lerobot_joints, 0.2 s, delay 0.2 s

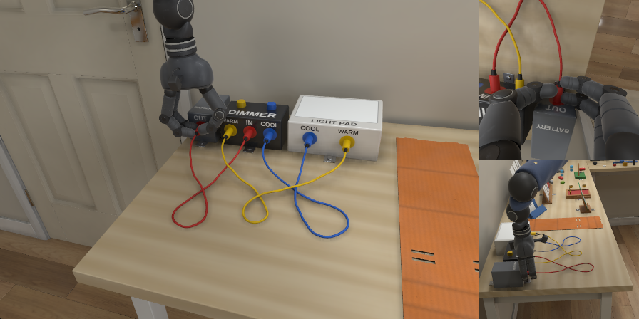R joints 102 -6 -120 70 -69 21 59, 822 175 796, -3 -8 -100, -31 95 -7, 3, tips 0 -14 158, 15 11 160, -15 13 160. Torso joints 613. Camera 269 -295 1191, 70 46 -55, 51 -86 -7
{"j1.pos": 101.5, "j2.pos": -6.1, "j3.pos": -119.7, "j4.pos": 70.5, "j5.pos": -69.3, "j6.pos": 21.3, "j7.pos": 58.5, "grip.pos": 2, "thumb_x.pos": 0.0, "thumb_y.pos": -14.0, "thumb_z.pos": 158.0, "index_x.pos": 15.2, "index_y.pos": 10.7, "index_z.pos": 159.9, "middle_x.pos": -15.2, "middle_y.pos": 12.8, "middle_z.pos": 160.1, "t1.pos": 612.6}

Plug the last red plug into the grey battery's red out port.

{"j1.pos": 101.4, "j2.pos": -6.3, "j3.pos": -119.8, "j4.pos": 69.8, "j5.pos": -69.5, "j6.pos": 21.7, "j7.pos": 58.1, "grip.pos": 2, "thumb_x.pos": 0.0, "thumb_y.pos": -19.0, "thumb_z.pos": 157.0, "index_x.pos": 15.2, "index_y.pos": 18.1, "index_z.pos": 157.4, "middle_x.pos": -15.2, "middle_y.pos": 18.9, "middle_z.pos": 157.7, "t1.pos": 612.6}
